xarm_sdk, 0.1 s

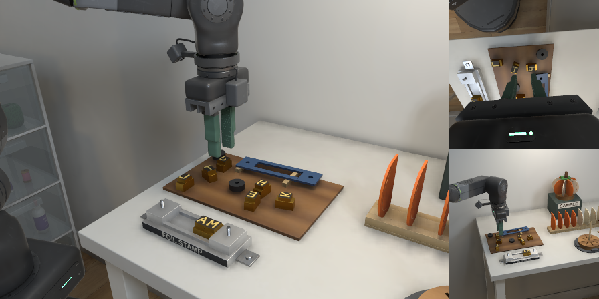R 501 132 864, 0 -1 -100, 31 95 0, 29. Camera 688 -443 1144, -27 86 -43, 96 28 -4
arm.set_servo_cartesian([500.9, 131.6, 863.9, -179.8, 0.3, 161.7])
arm.set_gripper_position(224)

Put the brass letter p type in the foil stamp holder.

arm.set_servo_cartesian([498.5, 152.0, 858.3, -179.9, 0.2, 161.9])
